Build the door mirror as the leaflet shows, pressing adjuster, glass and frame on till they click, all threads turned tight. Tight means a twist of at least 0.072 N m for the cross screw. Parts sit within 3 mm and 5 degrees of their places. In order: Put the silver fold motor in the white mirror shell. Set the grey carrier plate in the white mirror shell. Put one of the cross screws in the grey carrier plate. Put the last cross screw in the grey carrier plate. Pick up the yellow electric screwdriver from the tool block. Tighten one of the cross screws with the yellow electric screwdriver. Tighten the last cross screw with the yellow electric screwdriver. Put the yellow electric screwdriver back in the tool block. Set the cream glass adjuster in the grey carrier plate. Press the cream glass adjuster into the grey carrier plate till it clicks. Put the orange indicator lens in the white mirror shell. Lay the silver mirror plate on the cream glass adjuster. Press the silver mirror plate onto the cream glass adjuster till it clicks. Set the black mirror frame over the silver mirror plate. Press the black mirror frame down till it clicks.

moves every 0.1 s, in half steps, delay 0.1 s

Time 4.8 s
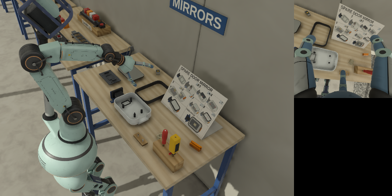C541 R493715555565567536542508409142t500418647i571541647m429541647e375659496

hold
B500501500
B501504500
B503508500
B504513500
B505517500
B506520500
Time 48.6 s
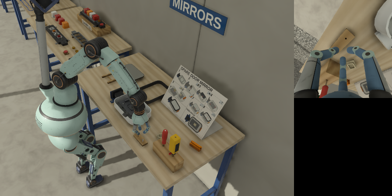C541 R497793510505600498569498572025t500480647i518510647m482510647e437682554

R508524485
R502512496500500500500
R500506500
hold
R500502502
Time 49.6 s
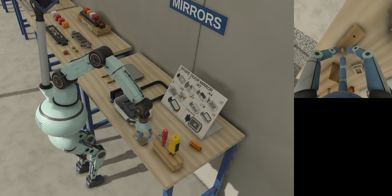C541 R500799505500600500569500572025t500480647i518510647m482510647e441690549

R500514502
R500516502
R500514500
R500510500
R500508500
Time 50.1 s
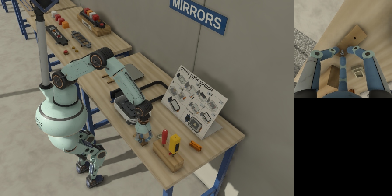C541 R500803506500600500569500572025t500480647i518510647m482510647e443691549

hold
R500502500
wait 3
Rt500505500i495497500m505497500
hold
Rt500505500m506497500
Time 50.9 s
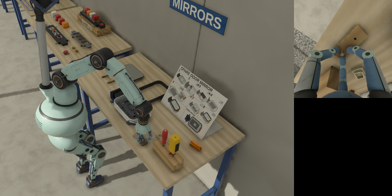C541 R500804506500600500569500572023t500480647i517510647m483510647e443692548

Rt500505500i495497500m506497500
Rt500505500i495497500m506497500
Rt500505500i495497500m506497500
Rt500505500i495497500m506497500
Rt500506500m502499499
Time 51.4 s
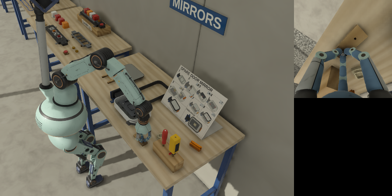C541 R500804506500600500569500572006t500489647i510506647m491505648e443692548

Rt500503499i495497498m505497497
R500502500t500505496i492495494m509495494
Ri492496495
Rt500505497i494497496
Rt500504499i496498498m506496497
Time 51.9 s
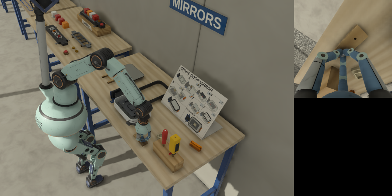C541 R500804506500600500569500572000t500491646i506504646m494504647e443692548

Rt500503499m505497498
Ri496498498
R500492500
R500480500t500504498
R499466512498496496500
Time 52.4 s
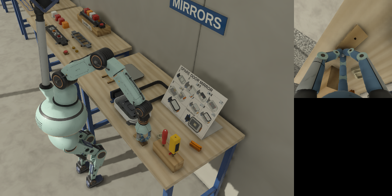C541 R500803506500600500569500572000t500491647i507504646m493504647e443691548

R498452530495490491500
R497448560492480485500
R495454592488470480500
R493462612488464480500
R494470618490462487500
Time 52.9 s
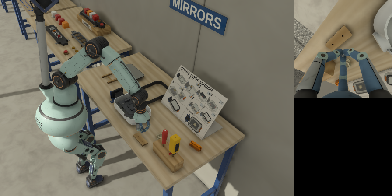C541 R499792518512599495558498581000t500491646i507504646m493504647e434678560

R496478618494460497500m505496496
R496484618499460508500
R498488615504462517500t500505498i495497497m506495496
R500490605505466525500t500505497i494497496
R500500585505472525500
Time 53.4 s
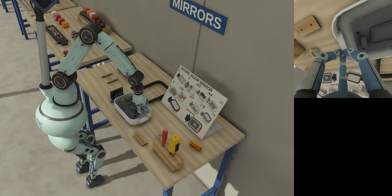C541 R498786551514599496525501597000t500491646i507504646m493504646e426669577

R499516558506478519500i494497497
R500522532505488511500
R501516512
R500508502
R500506500
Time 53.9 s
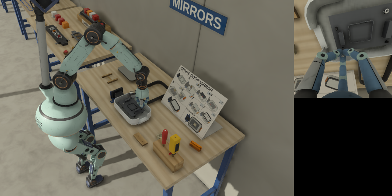C541 R497789565500600500508500600000t500491646i507504646m493503647e431672581

hold
hold
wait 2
R500502500
R500504500
R498506500
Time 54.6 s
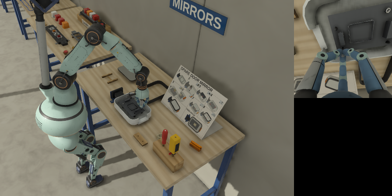C541 R497790565500600500509500600000t500491646i507504646m493503647e431673580

R498508500
R500510500
R500510500
R500510500
R500510500
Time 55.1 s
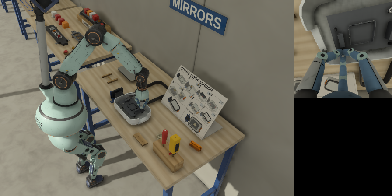C541 R497792565500600500509500600000t500491646i507504646m493503647e432674580

R500510500
R500510500
R500508500
hold
R500500500
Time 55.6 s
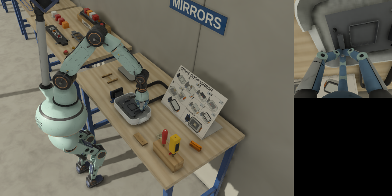C541 R497794565500600500509500600000t500491646i507504646m494503646e433675580

hold
hold
hold
Ri495496497m506496497
hold
Rt500503499i497498498m504498498
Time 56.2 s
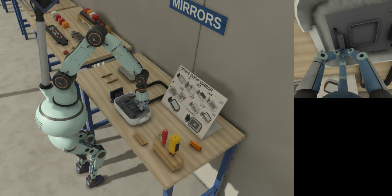C541 R497794565500600500509500600000t500491646i507504646m493503647e433675580

R498500500t500501500i499500500m501500500
Rt500498500i501501500m498501500
R500500500t500496500i503502500m496502500
Rt500494500i505504500m493504500
Rt500495500i505504500
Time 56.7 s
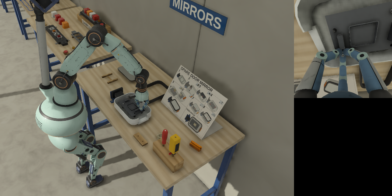C541 R497794565500600500509500600004t500489646i508504647m492504647e433674580

Rt500498500i504502500m496503500
Ri502501500m499501500
R500498500
hold
R500488500
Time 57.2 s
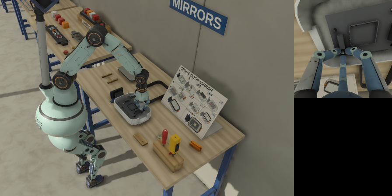C541 R497794565500600500509500600014t500485646i513507646m487507647e433674580

R500464500
R500452500
R500470500
hold
hold
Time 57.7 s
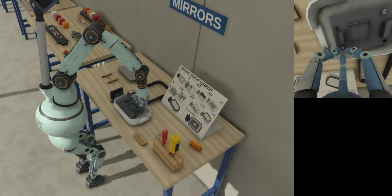C541 R497787565501600500509500600014t500485646i513508646m487507647e429672581

hold
R500470498500504498500t500490500i508505500m492505500
R501436494501514494500t500478500i519511500m481511500
R502406486500532486500t500474500i523513500m477513500
R500392480501550478500
